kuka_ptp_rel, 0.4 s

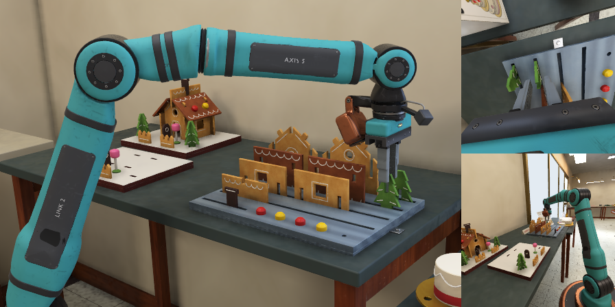R joints 33 17 80 0 82 -136, 710 -422 86, 0 0 -100, -97 -23 0, 26. Camera -232 -1210 474, 55 79 -27, 81 -58 -4

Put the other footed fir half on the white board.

PTP_REL {A1 0.02, A2 0.03, A3 0.69, A4 0.00, A5 -0.73, A6 -0.02}
